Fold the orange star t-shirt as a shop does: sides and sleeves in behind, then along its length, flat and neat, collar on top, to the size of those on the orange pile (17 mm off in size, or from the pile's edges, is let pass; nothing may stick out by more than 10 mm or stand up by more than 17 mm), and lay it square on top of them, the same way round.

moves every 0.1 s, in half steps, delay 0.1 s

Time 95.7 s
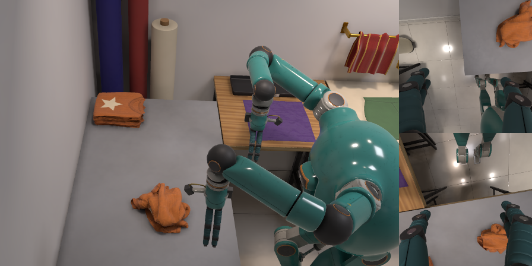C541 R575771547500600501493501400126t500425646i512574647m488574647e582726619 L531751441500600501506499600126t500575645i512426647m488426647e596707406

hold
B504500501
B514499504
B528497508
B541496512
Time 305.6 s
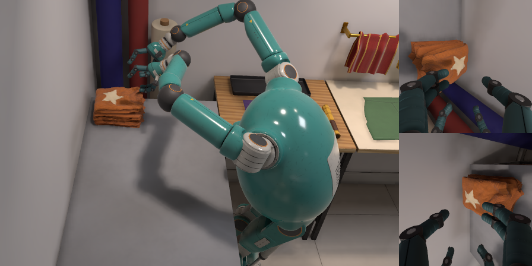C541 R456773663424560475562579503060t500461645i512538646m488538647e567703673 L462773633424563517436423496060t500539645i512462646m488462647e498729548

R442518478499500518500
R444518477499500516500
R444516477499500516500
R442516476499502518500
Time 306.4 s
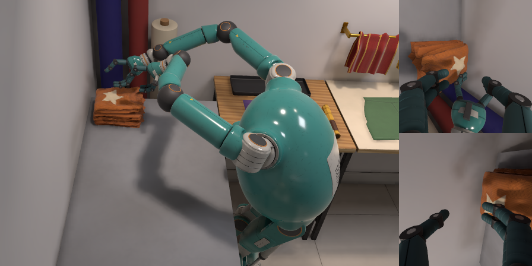C541 R431780654413541474542591502060t500461645i512538646m488538647e552729674 L461773633424563517436424496060t500539645i512462646m488462647e498729548

R460520488499500510500
R460522488499500510500
R463522491500502508500
R479520494
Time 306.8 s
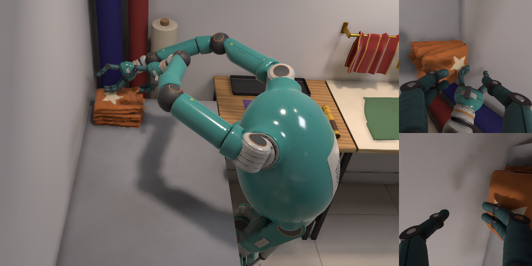C541 R422785651410535474536593502060t500461645i512538646m488538647e546742670 L461773633424563517436424496060t500539645i512462646m488462647e498729548

R494516498
R500516500499500502500
R500516500
R500520500
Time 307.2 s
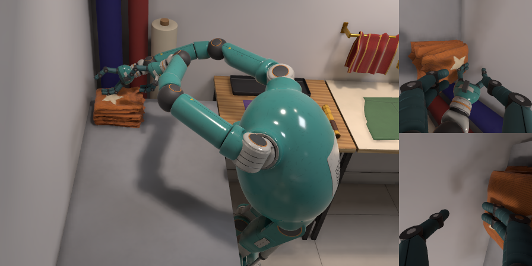C541 R420789651409533474534594502060t500461645i512538646m488538647e544748668 L461773633424563517436423496060t500539645i512462646m488462647e498729548

R500516500
R500516500
R500516500
R500516500
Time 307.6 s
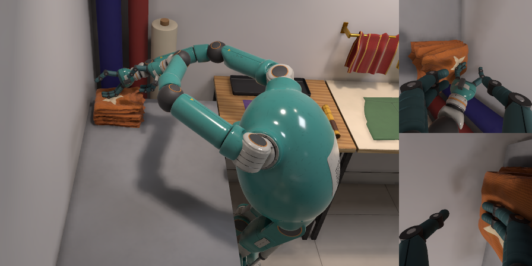C541 R420792651409533474534594502060t500461645i512538646m488538647e544751668 L461773633424563517436424496060t500539645i512462646m488462647e498729548

R500518500
hold
hold
R500500500
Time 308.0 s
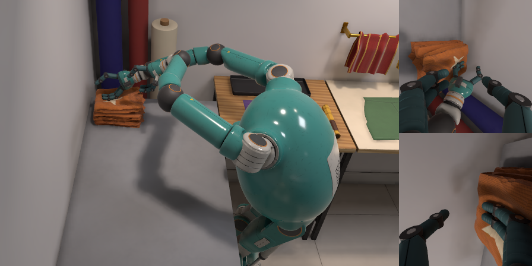C541 R420795651409533474534594502060t500461645i512538646m488538647e544754668 L461773633424563517436424496060t500539645i512462646m488462647e498729548

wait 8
Rm500501499
hold
hold
Ri500500501m500501500
hold
hold
hold
Rm500501501
hold
Ri500500499
hold
hold
hold
hold
Ri500501500
hold
hold
hold
Ri500501500
hold
Rm500500499
hold
Ri500502500
hold
R500502500
R500506500
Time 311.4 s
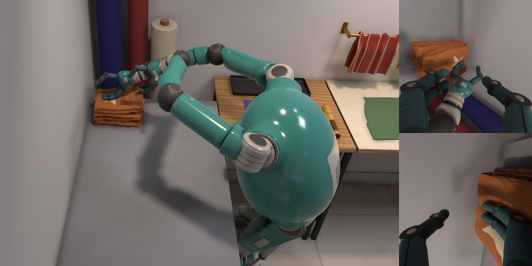C541 R420795651409533474534594502060t500461645i512538646m488538646e544754668 L461773633424563517436424496060t500539645i512462646m488462647e498729548

R500508500
R500510500i500501501m500501501
R500508500
hold
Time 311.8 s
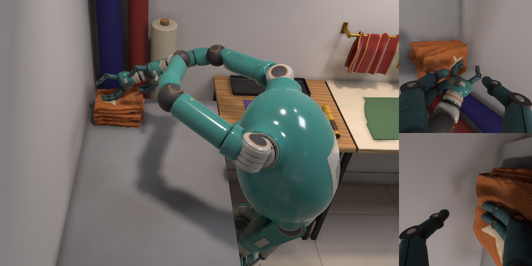C541 R420796651409533474534594502060t500461645i512538647m488538646e544755667 L461773633424563517436423496060t500539645i512462646m488462647e498729548

Ri500501500
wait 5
Ri500501499
R500502500
hold
hold
R500494500
R500488500i500502500
R498486499m500501499
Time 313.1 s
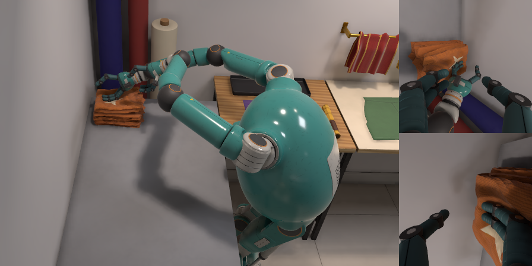C541 R420796651409533474534594502059t500461645i512537646m488538647e544755668 L461773633424563517436424496060t500539645i512462646m488462647e498729548

R498484499
R500482500
R500482500
R500486500i500499500m500500501
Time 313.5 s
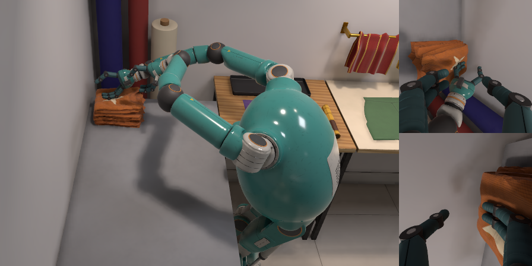C541 R420793651409533474534594502060t500461645i512539646m488539646e545752668 L461773633424563517436424496060t500539645i512462646m488462647e498729548

R501484502
R508480509
R514478515m500499500
R518478518
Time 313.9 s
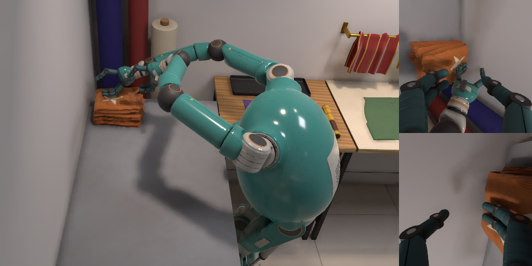C541 R421789651409533474534594502060t500461645i512538646m488539647e545749669 L461773633424563517436424496060t500539645i512462646m488462647e498729548

R518478518
R518478518
R519480519
R532484518
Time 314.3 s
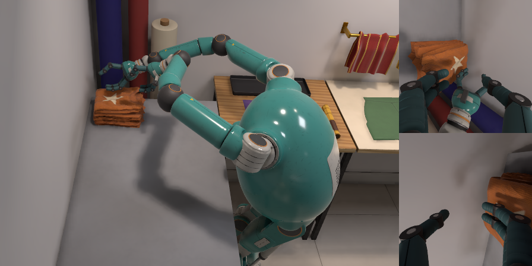C541 R425784656409533475534594501060t500461645i512538646m488538647e549744673 L461773633424563517436424496060t500539645i512462646m488462647e498729548

R545490518
R550494520
R550496520
R551496518
